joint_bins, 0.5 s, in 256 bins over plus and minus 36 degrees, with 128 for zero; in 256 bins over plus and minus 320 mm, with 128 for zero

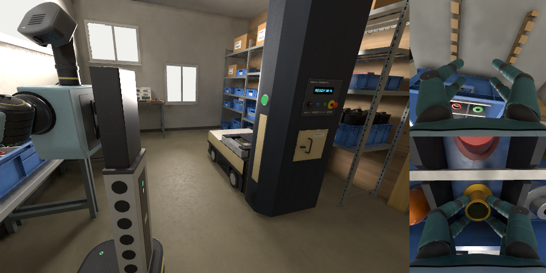R joints 101 41 -115 75 103 -75 17, 564 -275 857, 0 0 -100, 98 21 0, 25, tips 19 -20 130, 19 21 131, -19 19 130, -19 -18 130. L joints 112 69 -102 93 -81 99 48, 476 382 990, 0 0 -100, 92 39 0, 47, tips 19 32 131, 19 -32 131, -19 -31 131, -19 32 130. Torso joints 631. Base. Camera -350 679 1220, -11 -95 -30, -99 11 3

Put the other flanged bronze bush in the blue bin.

128 128 128 127 128 128 128 103 128 123 129 128 134 129 128 134 129 128 121 129 128 127 128 127 128 128 128 108 128 128 128 128 128 128 128 128 128 128 128 128 128 128 128 128
